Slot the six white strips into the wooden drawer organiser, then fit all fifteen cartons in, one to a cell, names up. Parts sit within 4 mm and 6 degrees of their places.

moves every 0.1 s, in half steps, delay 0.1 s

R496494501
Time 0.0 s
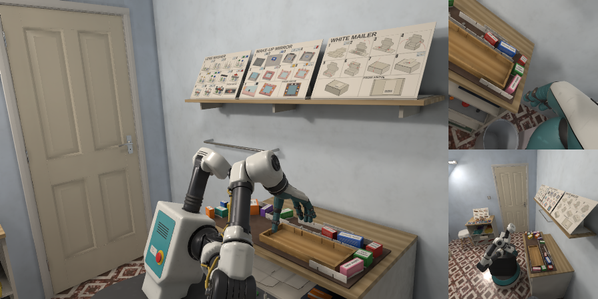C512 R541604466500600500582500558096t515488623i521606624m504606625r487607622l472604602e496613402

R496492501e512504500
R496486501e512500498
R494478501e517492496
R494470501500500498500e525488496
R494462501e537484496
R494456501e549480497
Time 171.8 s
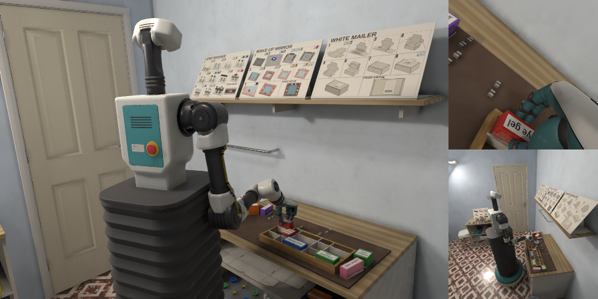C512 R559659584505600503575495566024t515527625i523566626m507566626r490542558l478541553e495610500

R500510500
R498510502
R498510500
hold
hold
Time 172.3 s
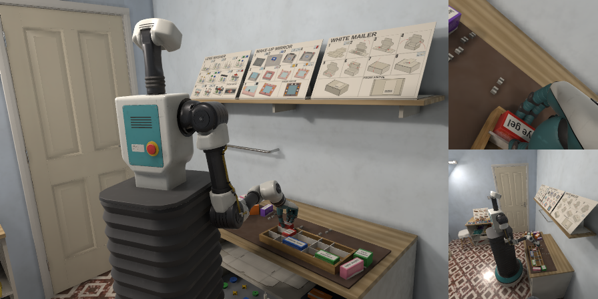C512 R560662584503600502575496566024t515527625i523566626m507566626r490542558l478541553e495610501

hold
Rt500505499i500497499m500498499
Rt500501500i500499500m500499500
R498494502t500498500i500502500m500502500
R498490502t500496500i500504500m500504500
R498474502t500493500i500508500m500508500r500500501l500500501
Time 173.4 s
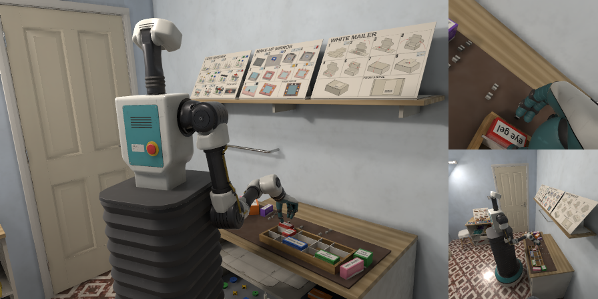C512 R560652584503600502575496566038t515520624i524574626m507574626r490539563l479539558e496610500

Rr500500502l500500502
Rr500500502
hold
Rr500501501 B500503501
Rr500501501 B500511504
R498496502 B499523507
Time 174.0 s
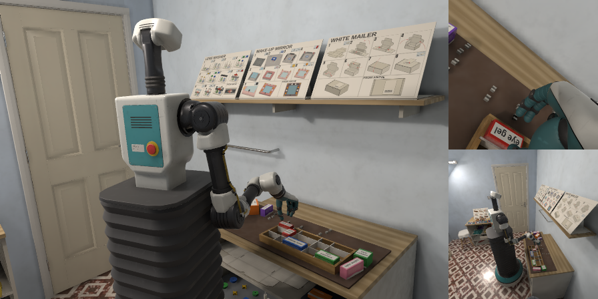C512 R559652584503600502575496566038t515520624i524574626m507574626r490540565l478539560e494610501

B499535511
R491494503498500500500 B498546514
B498554517
B498560519
B498561520
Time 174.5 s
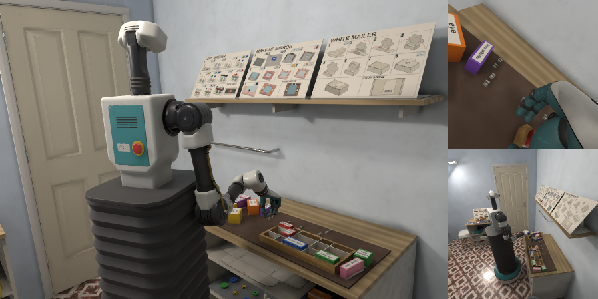C512 R532652600503600501571497570038t515520624i524574626m507574626r490540566l478539560e473610513

B497560520
B497556518
B498551516
B499543514
R500498500 B499532511
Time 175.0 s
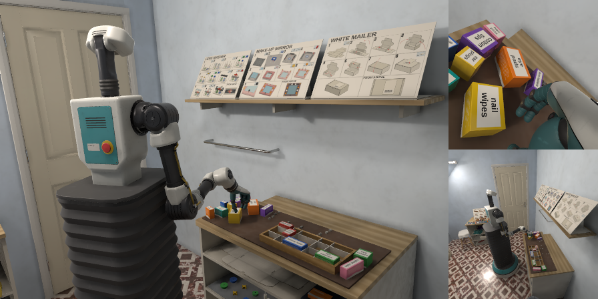C512 R503652614503600501567497574038t515520624i524574626m507574626r490540566l478539560e448610525

B499519506
hold
hold
hold
hold
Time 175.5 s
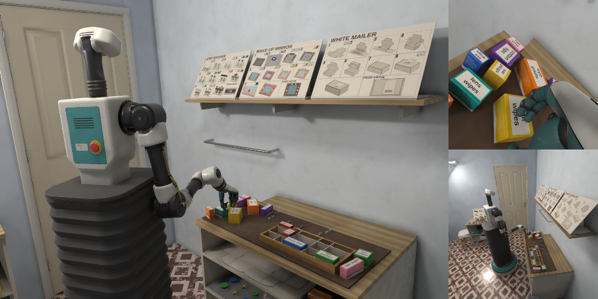C512 R496652618503600501566497575038t515520624i524574626m507574626r490540566l478539560e444610527

hold
hold
hold
hold
hold
